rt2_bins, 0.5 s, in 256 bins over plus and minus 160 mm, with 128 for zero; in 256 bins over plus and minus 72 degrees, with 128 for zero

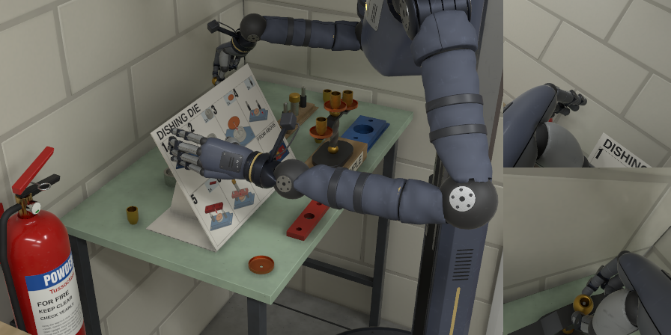R 441 -491 151, 33 8 -94, 22 -98 0, 11, tips 15 29 124, 15 65 125, 7 45 63, -10 43 56, -22 42 51. L 476 133 303, 36 -91 -18, -90 -29 -32, 96, tips 15 12 123, 21 -106 124, 4 -106 125, -13 -107 122, -28 -104 102. Base. Camera 447 1399 989, -4 -86 -51, -100 6 -2

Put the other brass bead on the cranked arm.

0 128 129 118 128 128 128 255 128 128 128 128 128 128 128 128 128 128 128 128 128 128 128 128 128 128 128 128 128 0 128 128 128 128 128 128 128 128 128 128 128 128 128 128 128 128 128 128
